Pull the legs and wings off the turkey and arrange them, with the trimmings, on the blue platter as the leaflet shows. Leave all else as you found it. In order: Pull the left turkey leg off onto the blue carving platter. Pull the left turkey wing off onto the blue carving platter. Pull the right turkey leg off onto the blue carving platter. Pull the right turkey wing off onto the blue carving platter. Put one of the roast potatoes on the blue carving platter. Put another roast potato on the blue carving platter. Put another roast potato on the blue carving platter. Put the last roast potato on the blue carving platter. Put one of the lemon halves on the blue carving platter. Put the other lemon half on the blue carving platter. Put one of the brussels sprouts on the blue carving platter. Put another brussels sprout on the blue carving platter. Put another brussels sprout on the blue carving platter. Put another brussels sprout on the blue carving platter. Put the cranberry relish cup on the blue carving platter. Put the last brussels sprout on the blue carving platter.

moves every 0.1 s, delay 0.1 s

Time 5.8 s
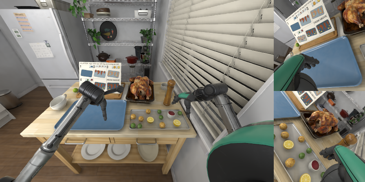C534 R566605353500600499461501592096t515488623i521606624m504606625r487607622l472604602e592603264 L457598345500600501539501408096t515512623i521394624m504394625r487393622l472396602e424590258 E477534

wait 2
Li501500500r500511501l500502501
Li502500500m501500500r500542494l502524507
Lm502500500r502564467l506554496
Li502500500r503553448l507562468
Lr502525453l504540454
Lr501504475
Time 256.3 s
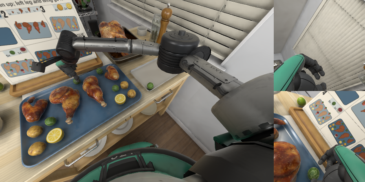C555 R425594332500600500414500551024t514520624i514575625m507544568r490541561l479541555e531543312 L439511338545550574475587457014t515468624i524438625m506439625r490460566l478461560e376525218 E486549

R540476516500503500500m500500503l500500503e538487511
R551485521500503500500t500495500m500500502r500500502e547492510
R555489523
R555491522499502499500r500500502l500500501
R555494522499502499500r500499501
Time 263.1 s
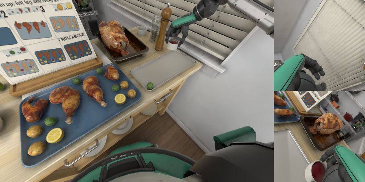C555 R549570374500600501411500546031t514515624i514577625m507545563r490542556l478542551e611536292 L439511338545550574474586457014t515468624i524438625m506439625r490460566l479461560e376525218 E486549

R460490461499491501500
R459492461499492501500
R459494461499492500500
R459495460500492500500t501535491r500501499e497496504
R459496460500492501500
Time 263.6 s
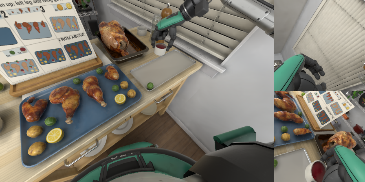C555 R529565353501600500405500532031t514515624i514577625m507545563r490542556l478542551e611536292 L439511338545550574475586457014t515468624i524438625m506439625r490460566l479461560e376525218 E486549

R459498461499492501500
R459499461499492500500
R459501461500492500500
R459502460500493500500
R460504460500493501500e480497516
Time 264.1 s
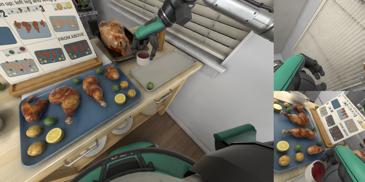C555 R508564333500600500402500518031t513515624i514577625m507545563r490543556l478542551e606535297 L439510338545550574475586457014t515468624i524438625m506439625r490460566l479461560e376525218 E486549

R460505461500492501500
R460505461500492501500
R459508461499492500500
R460510462500491500500
R460512462500491500500e464502519
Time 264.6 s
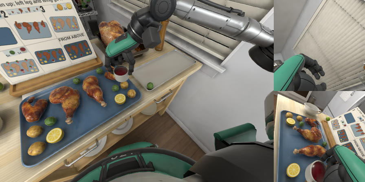C555 R486567313500600500400500504031t513515624i514577625m507545563r490543556l478542551e593535307 L439511338545550574475586457014t515468624i524438625m506439625r490460566l478461560e376525218 E486549

R461514462500491501500e462501516
R462517463500490501500e460504514
R464522465500488501500e459508511
R466529467500488500500
R474536474500487500500
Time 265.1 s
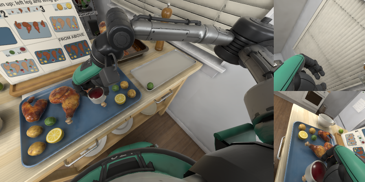C555 R467576293500600500401500486031t513515624i514577625m507545563r490543556l478542551e572537315 L439511338545550574475586457014t515468624i524438625m506439625r490460566l479461560e376525218 E486549

R482540483500487501500
R491538492500491501500
R498531498t502527494i504473493
R501523500t501509499i502491499
R501516500t500499500i500501500
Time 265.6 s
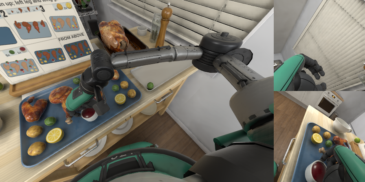C555 R458596285500600500405500469032t513514624i514577625m507545563r490543556l478542551e562548316 L439510338545550574475586457014t515468624i524438625m506439625r490460566l479461560e376525218 E486549

R500508500t500499500
Rt500499500i499502500
Rt500499500i499502500
Rt501495500i500505500m500500502r500499501l500499501
Rt502495500i501506500m500499505r500499502
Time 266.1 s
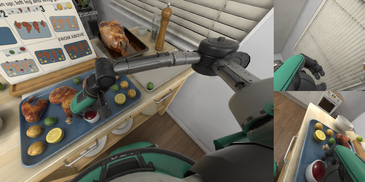C555 R458599285500600500405500469036t513511624i514580625m507545563r490543556l478542551e562549315 L439510338545550574475586457014t515468624i524438625m506439625r490460566l479461560e376525218 E486549

Rt502498500i501504500m500498507r500499505l500499504
R500494500i501500500m500499508r500499504l500499504
R500483500t501502500r500499507l501498506e500489502
R503472502500499500500t500506500i500495500m500500504r500499506l501499506
R509465505500498500500t500505500i500495500
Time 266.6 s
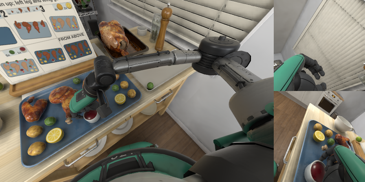C555 R458596285500600500405500469040t515508624i515584625m507543572r490541561l478540555e562547316 L439510338545550574475586457014t515468624i524438625m506439625r490460566l479461560e376525218 E486549

R520466513500496500500t500505500i500495500
R534473523500496500500t500503500i500495500
R545482529499496500500t500503500i500497500
R549488532499496499500t500499500i500499500
R549492533499496499500t501505500i501494500l500500499e546497483
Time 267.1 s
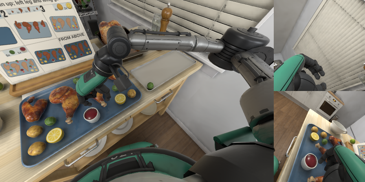C555 R471581294499600500407499464030t515515624i515577625m507543574r490541566l479539560e576542314 L439510338545550574475587457014t515468624i524438625m506439625r490460566l479461560e376525218 E486549

R549495533500496499500t500501500i500499500l500499500
R550497533500497499500t500505500i500495500
R550500533500497499500t499500500i500503500
R550502534499497499500
R550504534500496499500t500499500i500503500l500501500
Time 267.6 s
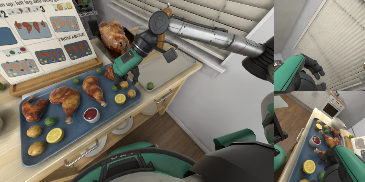C555 R496579311499600500409500459025t515518624i515573625m507543574r490541566l479538560e598542304 L439511338545550574475587457014t515468624i524438625m506439625r490460566l479461560e376525218 E486549

R549508533500496499500e522498482
R547513532500496499500e518498484
R539516526499496499500
R525517517499496499500
R512515508500497499500
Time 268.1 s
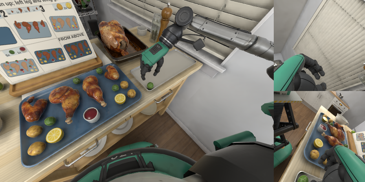C555 R520583327499600500412499453027t515517624i515576625m507543574r490541566l478539560e608541295 L439510338545550574475587457014t515468624i524438625m506439625r490460566l479461560e376525218 E486549

R505508503
hold
hold
hold
R499508498
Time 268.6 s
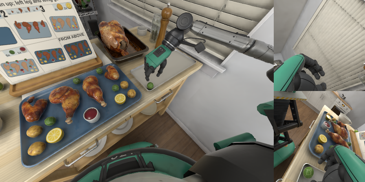C555 R523587329500600500413500450027t515517624i515576625m507543574r490541566l478539560e609542294 L439510338545550574475587457014t515468624i524438625m506439625r490460566l479461560e376525218 E486549

R498517496
R498523496
R499523498501500501500t500503500i500497500
R500521499t500505500i500495500
R500517499t500505500i500495500
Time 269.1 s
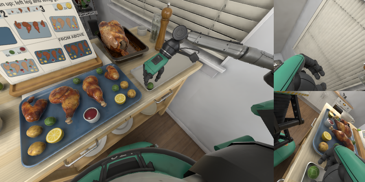C555 R523597328500600500413500450025t515518624i515575625m507543574r490541566l478539560e609545294 L439510338545550574475586457014t515468624i524438625m506439625r490460566l479461560e376525218 E486549

R500510500t500505500i500495500
R500503500t500504500i500495500
Rt500504500i500495500
R500498500t500500499i500499500
R500492500t501506499i501494499l501500499
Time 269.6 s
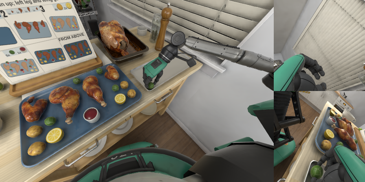C555 R523600328500600500413500450017t515524625i515569626m507543574r490541566l478539560e609546293 L439510338545550574475586457014t515468624i524438625m506439625r490460566l478461560e376525218 E486549

R500484500t501513497i502487497m500500497r500500497l501500497
R500472500t501517496i502483495
R500463499m500500497e500487502
R500458499t501517496i502483495m500500497r500500497l500500498
R500460499m500500497l501500498
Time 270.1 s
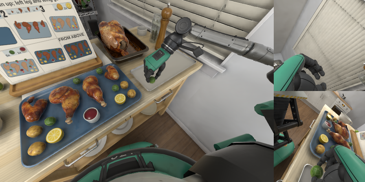C555 R523588328500600501413500450015t515525624i515567625m507543571r490540563l479539557e609543293 L439511338545550574475586457014t515468624i524438625m506439625r490460566l479461560e376525218 E486549

R500469500m500500497r500500497l501500498
R500480500m500500497r500500497l500501498
R500491500
Rm500500497r500501497l500500498
Rm500500497l500501498
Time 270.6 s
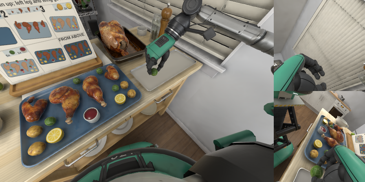C555 R523576328500600500413500450015t515525624i515567625m507543566r491540559l479540554e609540294 L439511338545550574475586457014t515468624i524438625m506439625r490460566l479461560e376525218 E486549

hold
Rm500501498r499501499
B500501507
Rm500502499r499501499l500501499 B500502520
B499504536
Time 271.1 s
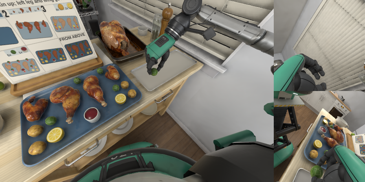C555 R522576328499600500413500450015t515525624i515567625m507544563r490542557l478541552e609540294 L439510338545550574474586457014t515468624i524438625m506439625r490460566l479461560e376525219 E486549

B498505549
B498506560
B499507569
B498508575
B498507577
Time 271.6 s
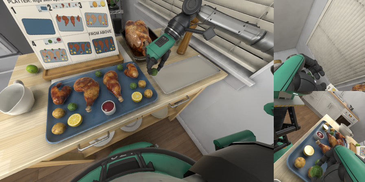C555 R522576328500600500413500450016t515525624i515567625m507545562r490542556l478542551e611540292 L439510338545550574475587457014t515468624i524438625m506439625r490460566l479461560e376525222 E486549

B498507575
B498507570
B498507563
B499505552
B499504539
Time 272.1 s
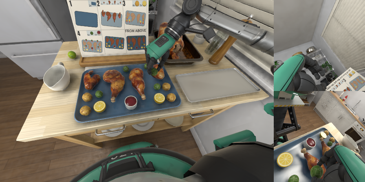C555 R523576328500600500413500450016t515525624i515567625m507545562r490542556l478542551e611540293 L439510338545550574475587457014t515468624i524438625m506439625r490460566l479461560e377525221 E486549

B499502524
hold
hold
hold
hold
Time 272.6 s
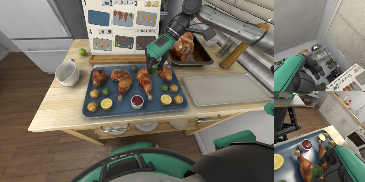C555 R522576328500600500413500450016t515525624i515567625m507545562r490542556l478542551e608540295 L439511338545550574475586457014t515468624i524438625m506439625r490460566l479461560e376525218 E486549

hold
hold
hold
R495493502500501500500
R488487506t502517495r500501500
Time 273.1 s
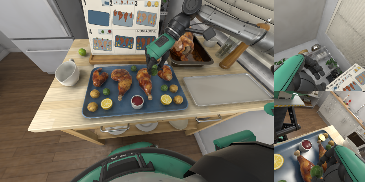C555 R522576328500600500413500450016t515525624i515567625m507545562r490542556l478542551e609540295 L439510338545550574475587457014t515468624i524438625m506439625r490460566l478461560e376525218 E486549

R473486514500502500500
R460492521500503500500
R452498524
R450504525500502500500
R450508525e454499524
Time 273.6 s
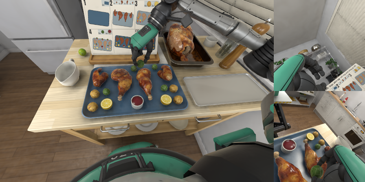C555 R505572336500600500412500453015t515526624i515567625m507545562r490543556l478542551e596540305 L439511338545550574475586457014t515468624i524438625m506439625r490460566l479461560e376525218 E486549

R451510525501502500500
R452512524501502500500
R452516524501502501500
R453520524501502501500
R456524523501502500500
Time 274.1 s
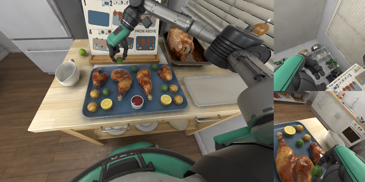C555 R480579349500600499410500456015t515526624i515567625m507545562r490543556l478542551e570541315 L439511338545550574475586457014t515468624i524438625m506439625r490460566l479461560e376525218 E486549

R463530519501503500500
R472535514
R485534508e482511497
R495530503t501513497i501487497e494510498
R501523501501501501500t500504499i500496499e501508500
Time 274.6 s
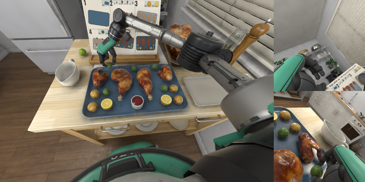C555 R466594356500600499409500459015t515526624i515567625m507545562r490543556l478542551e550545316 L439511338545550574475587457014t515468624i524438625m506439625r490460566l479461560e376525218 E486549

R501516500t500499500i500501500e501507499
R500508500t500499500i501501500
Rt500498500i501501500
Rt500498500i500502500
Rt500497500i500503500
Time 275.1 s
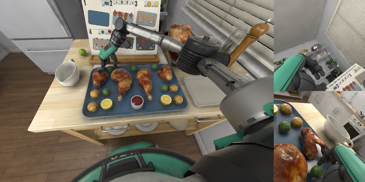C555 R465600356500600500409500459020t515522624i515570626m507545562r490543556l478542551e549548315 L439511338545550574475586457014t515468624i524438625m506439625r490460566l478461560e376525218 E486549

hold
Rm500499504r500498502l500499501
R501494500i500501500m500499506r500499504l501498505
R501485500r500497505l500499503
R500474500m499500506r500499506l501498505
R500465499m499500505l500500503
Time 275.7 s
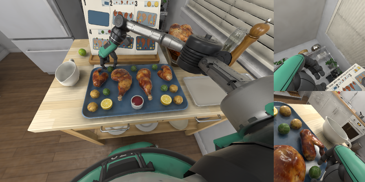C555 R466596357500600500409500459023t515521624i515573626m507544568r490540561l478541555e550547316 L439511338545550574475586457014t515468624i524438625m506439625r490460566l479461560e376525218 E486549

R500457499m500499505r500500504
R500449499m500500502l500500502
R500445500m500500502r500500502e496472502
R500446500e495471500
R500454500
